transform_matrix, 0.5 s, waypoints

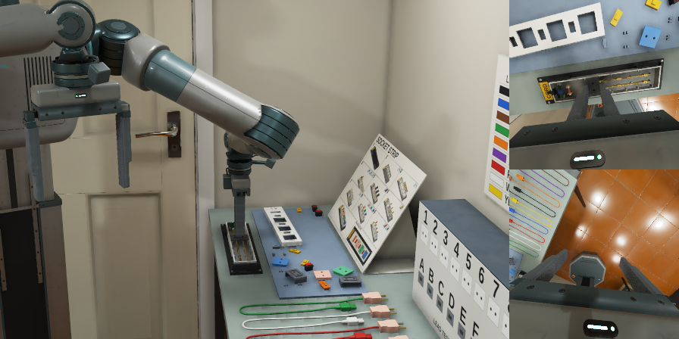R 626 -14 434, 0 0 -100, 0 -100 0, 128. L 77 571 52, 0 0 -100, 92 -40 0, 27. Base. Camera 1716 -318 803, -83 47 -30, 49 87 1
right matrix: 1.000 0.000 -0.002 0.626 0.000 -1.000 -0.002 -0.014 -0.002 0.002 -1.000 0.434; gripper: 0.128
left matrix: 0.397 0.918 -0.002 0.077 0.918 -0.397 -0.002 0.571 -0.002 -0.001 -1.000 0.052; gripper: 0.027
base: 0.000 0.000 0.000

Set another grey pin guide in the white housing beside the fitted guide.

right matrix: 1.000 0.000 -0.002 0.626 0.000 -1.000 -0.002 -0.015 -0.002 0.002 -1.000 0.434
left matrix: 0.858 0.513 -0.002 0.208 0.513 -0.858 -0.001 0.578 -0.003 0.000 -1.000 0.066
